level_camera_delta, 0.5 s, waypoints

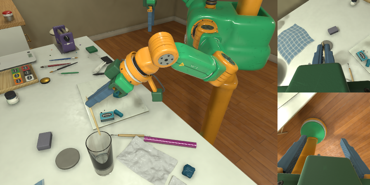R 61 372 1012, 0 100 0, 20 0 98, 80. L -123 330 377, -74 66 9, 13 0 99, 4. Camera 630, -1 63 78, 100 1 0

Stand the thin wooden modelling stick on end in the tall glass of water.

R500500501 L498587494500498503496
